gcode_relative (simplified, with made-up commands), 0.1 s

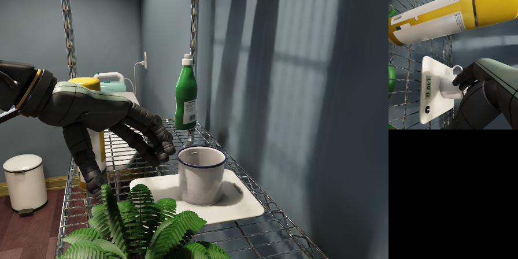R 151 -624 96, -45 -45 -77, 64 -77 7, 107, tips 20 -7 149, 27 119 150, 5 119 150, -16 119 146. Camera -269 -542 329, 86 -38 -35, -39 -92 3

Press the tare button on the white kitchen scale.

G91 G1 X-3.9 Y7.6 Z-6.9 A-0.8 B1.2 C0.3 S107.1
